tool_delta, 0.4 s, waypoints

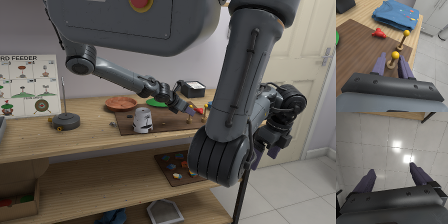R 322 440 686, -8 99 14, 79 -2 61, 94. L 137 504 1167, 65 58 48, 59 0 -80, 35. Base. Camera 576, 3 40 91, 100 -7 0

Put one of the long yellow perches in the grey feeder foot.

R500500500500500500500 L500500502500500500465
